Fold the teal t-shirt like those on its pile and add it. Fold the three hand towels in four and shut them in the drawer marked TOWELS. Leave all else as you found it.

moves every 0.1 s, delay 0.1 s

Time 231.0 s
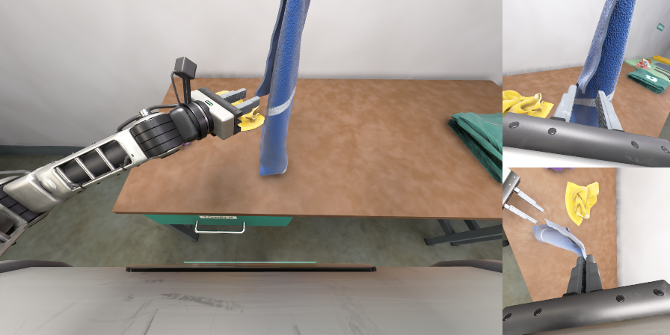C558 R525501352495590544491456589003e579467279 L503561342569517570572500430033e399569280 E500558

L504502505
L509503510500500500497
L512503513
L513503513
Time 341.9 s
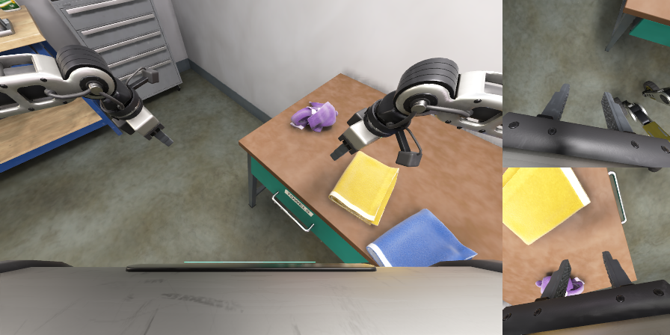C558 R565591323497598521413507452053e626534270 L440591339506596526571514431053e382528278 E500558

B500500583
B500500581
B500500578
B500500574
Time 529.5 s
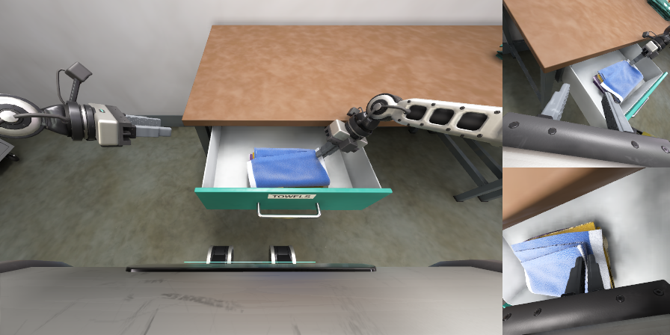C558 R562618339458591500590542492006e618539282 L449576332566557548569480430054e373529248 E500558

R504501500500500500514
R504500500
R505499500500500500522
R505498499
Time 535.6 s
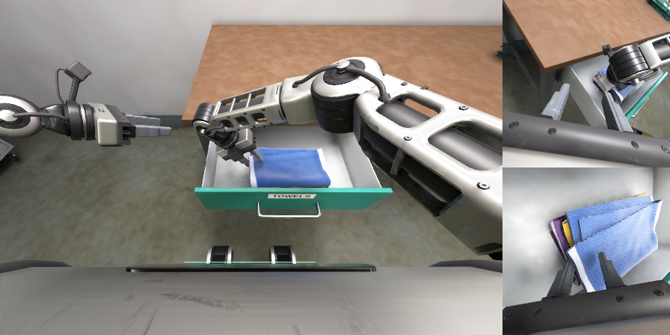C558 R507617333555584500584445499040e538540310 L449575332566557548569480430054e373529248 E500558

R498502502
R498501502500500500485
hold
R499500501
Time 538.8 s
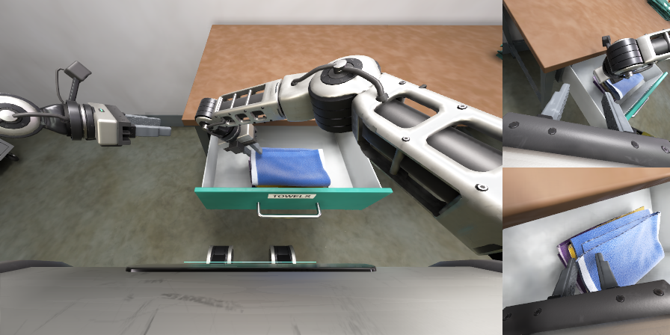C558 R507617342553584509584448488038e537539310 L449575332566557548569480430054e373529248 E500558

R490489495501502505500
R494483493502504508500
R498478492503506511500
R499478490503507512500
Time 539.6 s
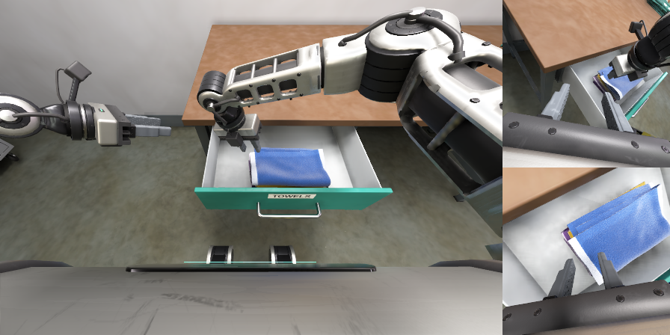C558 R504602335532594509591472471038e552528314 L449575332566557548569480430054e373529248 E500558

R504486485503511509497
R505488485502511509500
R506491485502510508500
R504495491501506505500
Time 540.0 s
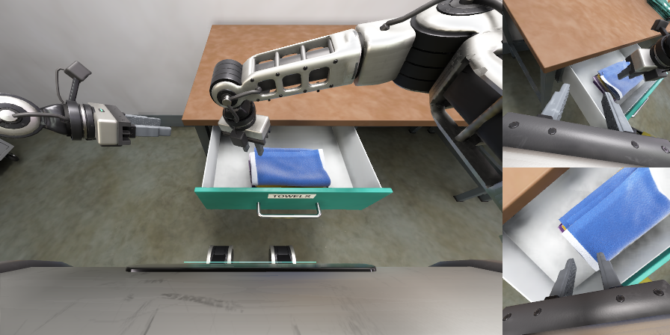C558 R506597329520598509588486455035e562525314 L449575332566557548569480430054e373529248 E500558

R501498497
R500500500500500500500
R500500500
hold
R500500499500501500500
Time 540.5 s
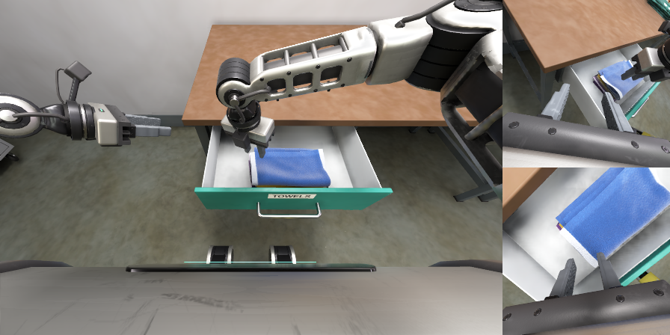C558 R506596327517598509587489452035e566524314 L449575332566557548569480430054e373529248 E500558

R502498495501504501500
R505495490501508503500
R508492485502513505500
R509491481502516505500
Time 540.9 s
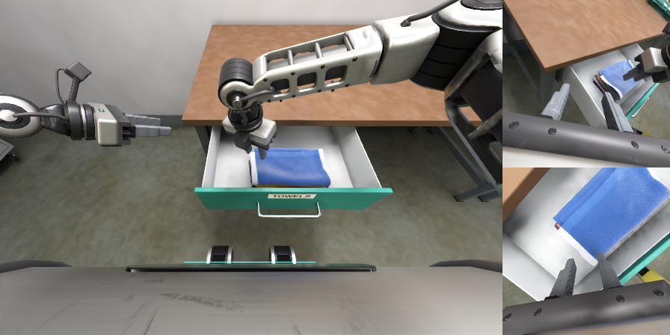C558 R507595325516598509584491447035e568524314 L449575332566557548569480430054e373529248 E500558

R509492479502517506500
R510493479502517506500
R510495480502518506500
R509496480502518505497e515496496
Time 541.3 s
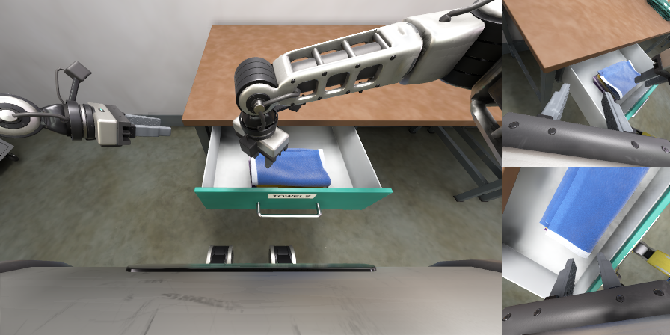C558 R511591316510599509569500428035e577522312 L449575332566557548569480430054e373529248 E500558

R509498480501518505500
R510499481501518505500
R510501481501518504500
R509501481501518504500
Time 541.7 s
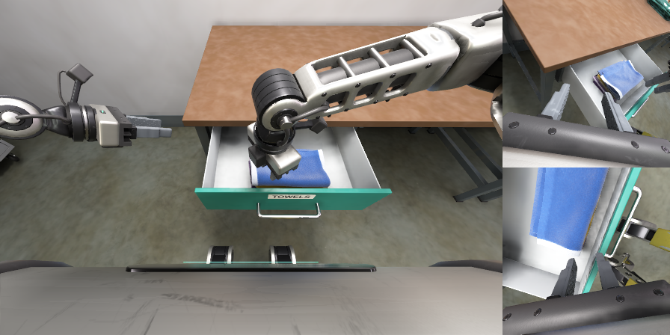C558 R515591308504599510548507412032e583523310 L449576332566557548569480430054e373529248 E500558

R509502481500518504500
R509503481500518504500
R509505481500517503500
R508508480501516503500
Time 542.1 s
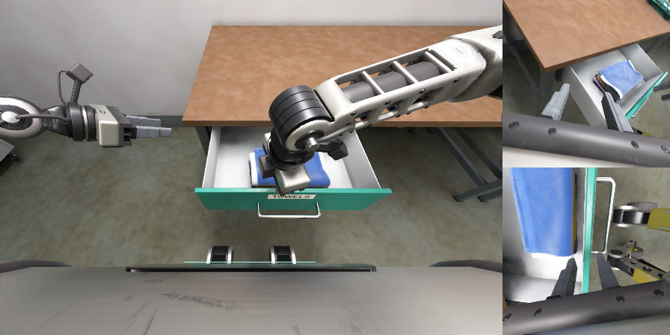C558 R519592300501599510522510403032e588525308 L449576332566557548569480430054e373529248 E500558

R508520480502515503500
R508533481504512502500e496523500
R508540486506507501500e495525501
R508540493509502500497e494527500
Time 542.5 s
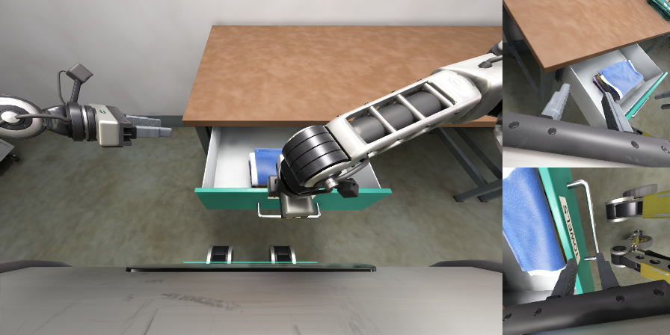C558 R522600291500599514501514401032e589531307 L449576332566557548569480430054e372529248 E500558

R509540497511500500497
R510539500511500500500
R511534503511500500500
R512528506511500500500
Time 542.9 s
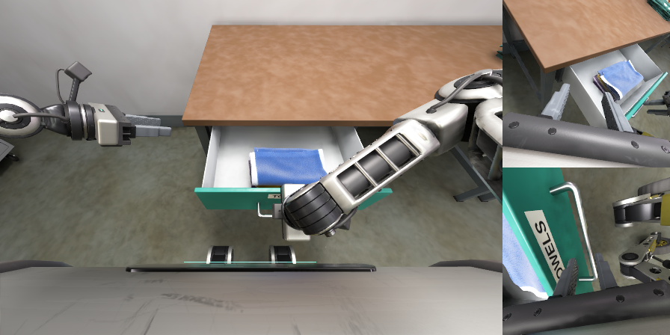C558 R526617289500596528499528404029e587543306 L449576332566557548569480430054e373529248 E500558

R510522507509500500500
R508516507506500500500
R504508504503500500500
hold
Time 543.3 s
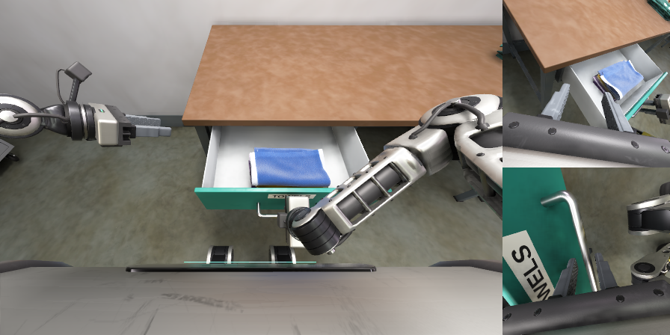C558 R530627292500592540499540408029e589550304 L449576332566557548569480430054e373529248 E500558

R500500500
hold
R500500500500500500471
hold
hold
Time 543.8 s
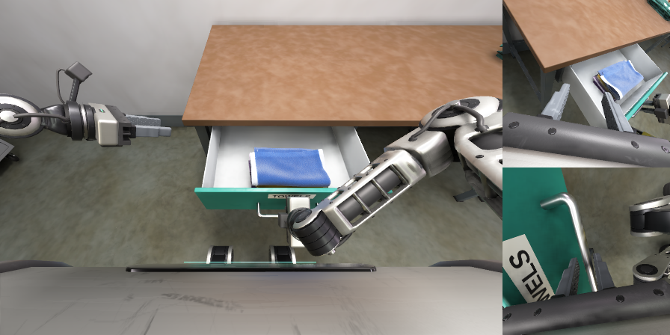C558 R531628292500592540499540408011e589551303 L449576332566557548569480430054e373529248 E500558

hold
R500498503
R500498507501500500500
R500498513502500500500
R500498522503500500500
R500498528505500500500e502487504
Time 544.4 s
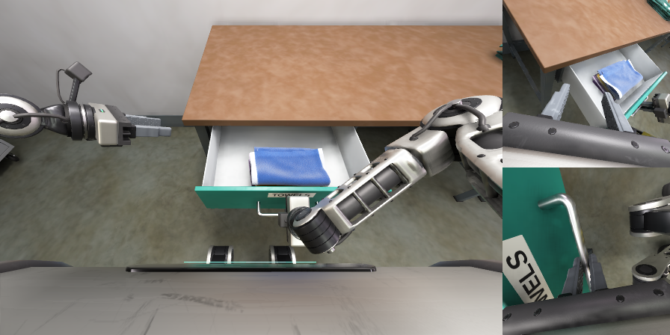C558 R531628293500592540499540408012e589550304 L449576332566557548569480430054e373529248 E500558

R500498531
R500498530505501500500
R500498530506501500500
R500498530506500500500
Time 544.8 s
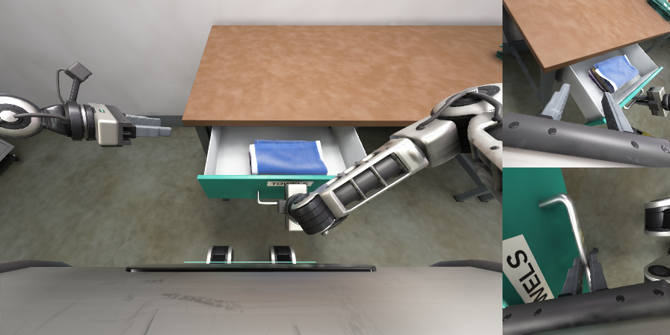C558 R531628303500590543500543410012e590546304 L449576332566557548569480430054e373529248 E500558

R500498531506500500500
R500498531506501500500
R500498530506501500500
R499498531506500500500
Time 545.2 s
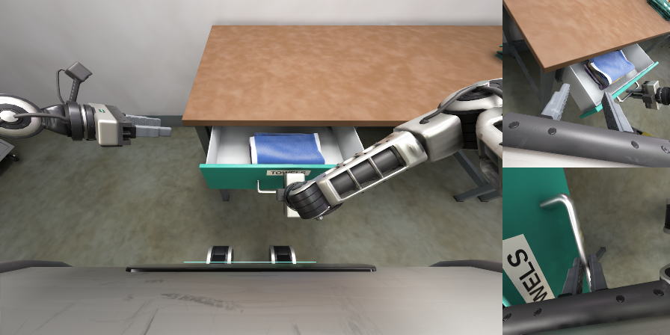C558 R531628312500588547500547412012e591544305 L449576332566557548569480430054e373529248 E500558

R500498531506500500500
R500498531506500500500e498495502
R499497530506500500500e497494503
R499497530506501500500e497495503
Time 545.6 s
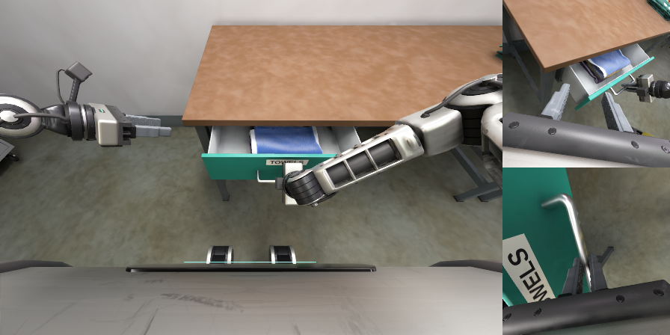C558 R531627322501586552500552414012e591542305 L449576332566557548569480430054e373529248 E500558

R499497530e498496502
R499497530504500501500e498494502
R499497530504500501500e497495502
R499497529
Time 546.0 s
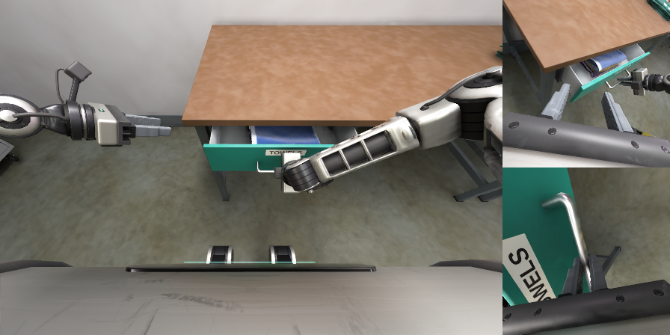C558 R531627331500584554500554416012e590540306 L449575332566557548569480430054e372529248 E500558

R499498529
R499498529503500500500
R499498527
R499498524
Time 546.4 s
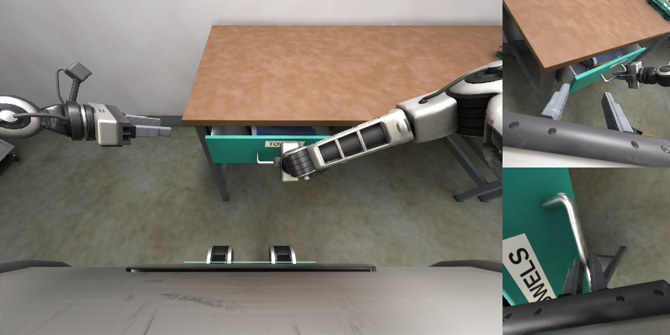C558 R531627341500583555500555417012e589538307 L449576332566557548569480430054e372529248 E500558

R499498520503500500500
R499497517
hold
hold
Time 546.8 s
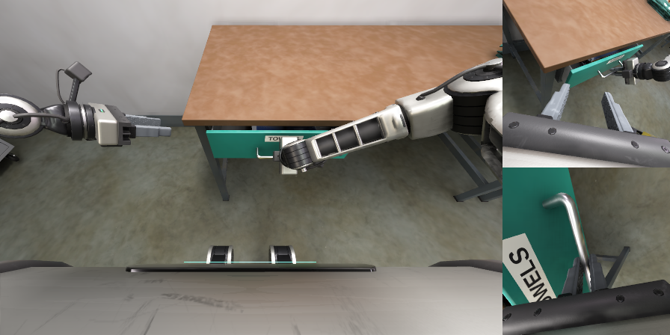C558 R532627346501583556500556417012e588538307 L449576332566557548569480430054e372529248 E500558

hold
R499497507
R499497509
R499497511503501501500
R499496513
R498495513504501501500
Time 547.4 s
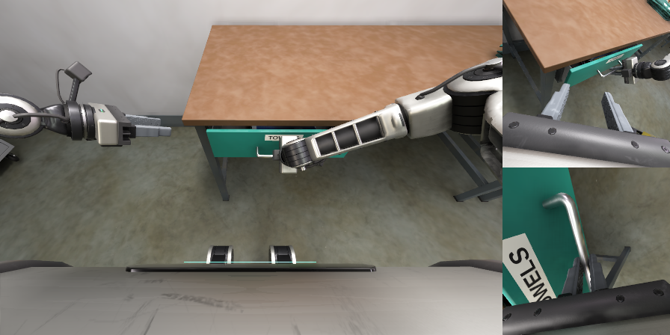C558 R532627347501583556500556417012e588538307 L449576332566557548569480430054e373529248 E500558

R498495513
R498495513
R498495513
R498495513
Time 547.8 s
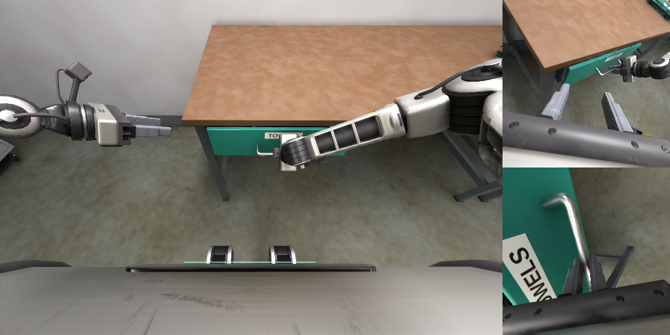C558 R532627349500582557499557418012e588538307 L449576332566557548569480430054e372529248 E500558

R498495513
R498495513
R498495513
R498495512
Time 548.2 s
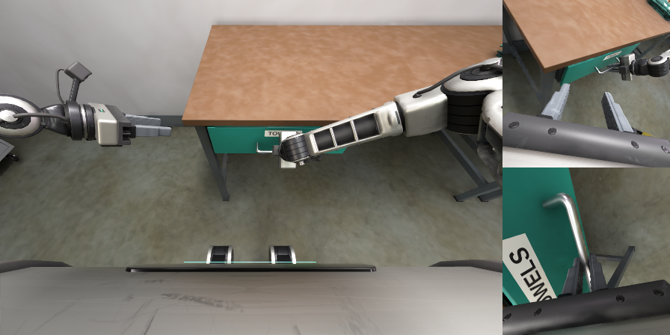C558 R532627352500582557499557418012e587538307 L449576332566557548569480430054e372529248 E500558

R498495512
R498495512
R498495513
R500501500500500500500
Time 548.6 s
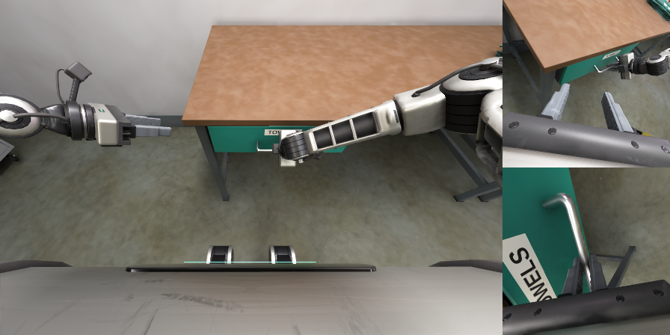C558 R532627353500582557499557418012e587538308 L449575332566557548569480430054e372529249 E500558

hold
hold
hold
hold
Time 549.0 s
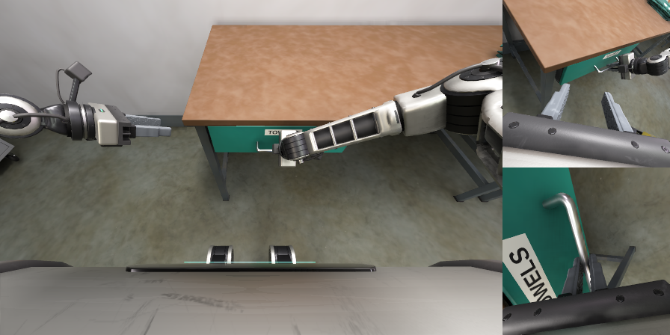C558 R532627353501582557499557418012e587538307 L449576332566557548569480430054e373529248 E500558

hold
R499499501500500500514
R499497500
R499490495
R500482489
R500474482
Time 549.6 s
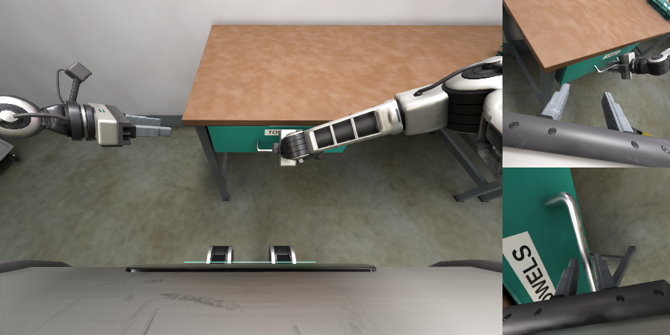C558 R531626352500582557499557418026e588537307 L449576332566557548569480430054e373529248 E500558

R500468477500500500517e511479497
R501466473498501500500e512477496
R503467472496501500518e513477495
R506468471496500500500e514477492
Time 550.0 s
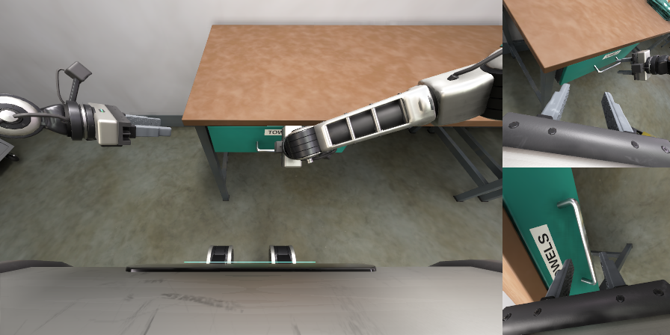C558 R531613343500583556499556417043e592530306 L449576332566557548569480430054e373529248 E500558

R508468471495500500518
R510468473494500500500
R512468476492500499514
R515472480491500499500
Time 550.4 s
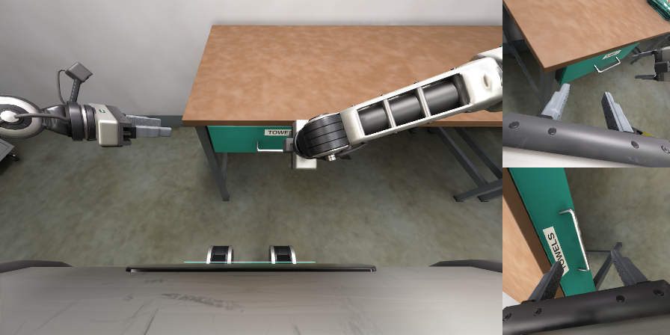C558 R535599331500586550499550414079e599520301 L449576332566557548569480430054e373529248 E500558

R515475484492500500507
R514481489493500500500
R511486493494500500500
R506492496
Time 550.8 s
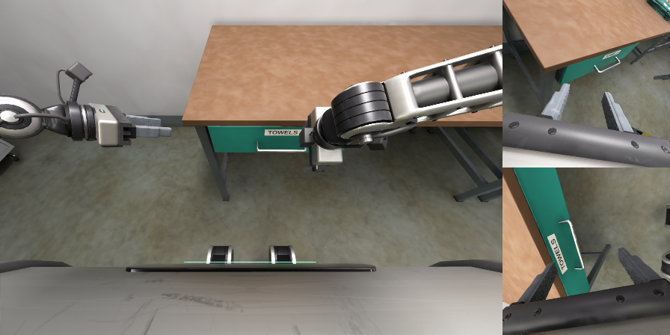C558 R541588323500592540499540408100e607512294 L449576332566557548569480430054e372529248 E500558

hold
hold
hold
hold
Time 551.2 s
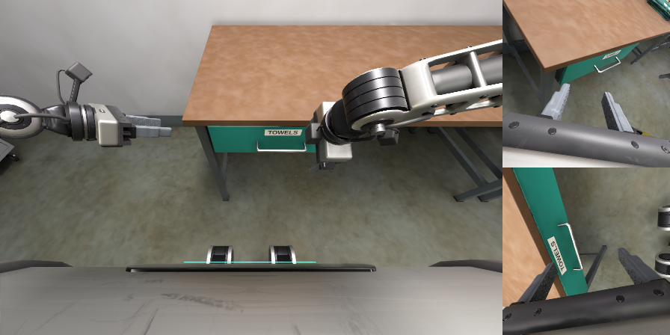C558 R542586322500593537499537407100e609511291 L449576332566557548569480430054e373529248 E500558

hold
hold
hold
hold
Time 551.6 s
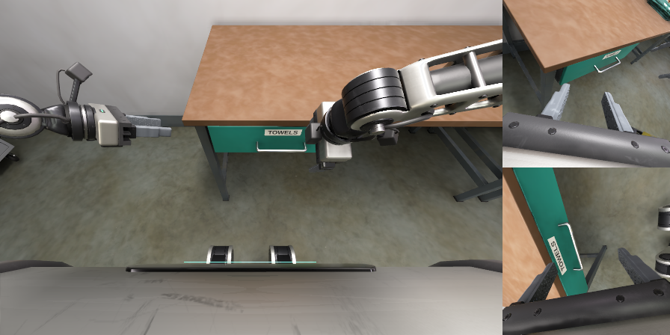C558 R542586322500593537499537407100e609511292 L449576332566557548569480430054e373529248 E500558

hold
hold
hold
hold
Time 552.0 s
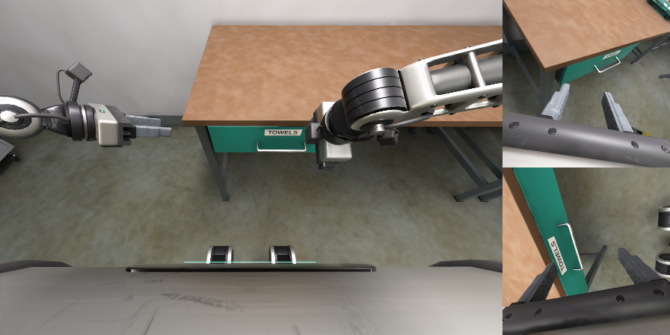C558 R542586322500593537499537407100e609511292 L449576332566557548569480430054e373529248 E500558

done
